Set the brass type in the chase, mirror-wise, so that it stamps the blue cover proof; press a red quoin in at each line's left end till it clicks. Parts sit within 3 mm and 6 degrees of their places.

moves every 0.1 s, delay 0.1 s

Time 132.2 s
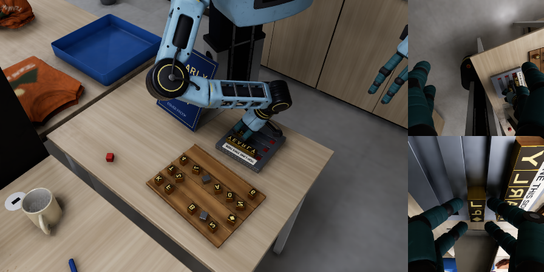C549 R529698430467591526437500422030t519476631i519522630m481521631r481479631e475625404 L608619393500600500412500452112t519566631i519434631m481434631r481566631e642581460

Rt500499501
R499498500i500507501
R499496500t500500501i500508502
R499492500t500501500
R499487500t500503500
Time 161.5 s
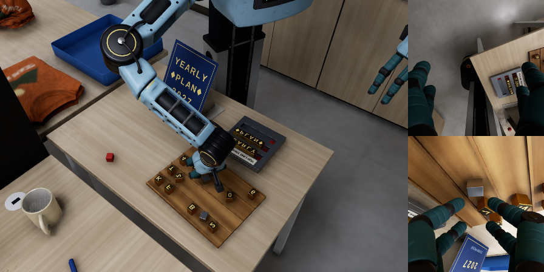C549 R497695390486591540406500467028t519478631i519522631m481522631r481479631e451607408 L608619393500600500412500452112t519566631i519434631m481434631r481566631e642581460

hold
R501506501500496500500
R501512500500493500500
R501515500500493500500
R500514500t500505500i500494500m500494500r500504500
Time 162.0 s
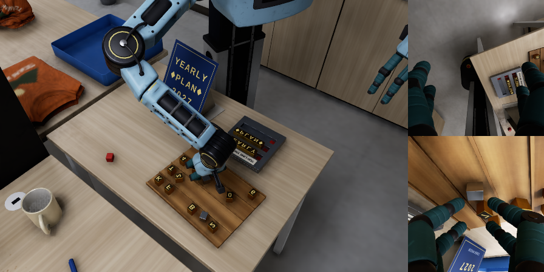C549 R497698390484590539408500461028t519478631i519522631m481522631r481479631e453609408 L608619393500600500412500452112t519566631i519434631m481434631r481566631e642581460

R500509501
Rt500505500r500504500
Rt500505500i500495500m500495500r500504500
Rt500501500i500498500m500499500r500502501
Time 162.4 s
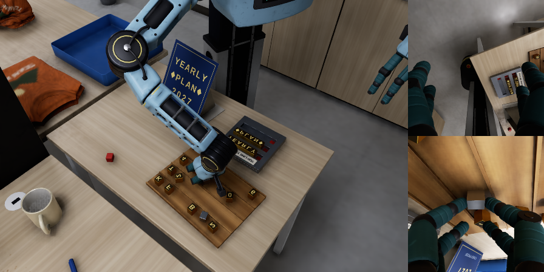C549 R497700390483591539408500460019t519483631i519518632m481516631r481483631e454610408 L608619393500600500412500452112t519566631i519434631m481434631r481566631e642581460

Rt500506498i500490497m500491497r500507498
Rt500511495i500481492m500484493r500515494
Rt500514494i500477489m500480491r500518491
R501498502i500478490m500489495r500513494
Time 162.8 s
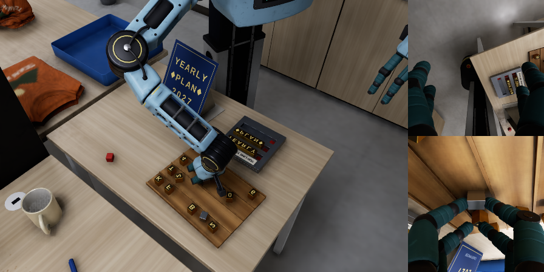C549 R497700390483591539408500460016t519484631i519517631m481505627r481493627e454610408 L608619393500600500412500452112t519566631i519434631m481434631r481566631e642581460

R501491502i500479491m500491496
R501484502
R505478508500498501500
R510475517499496502500
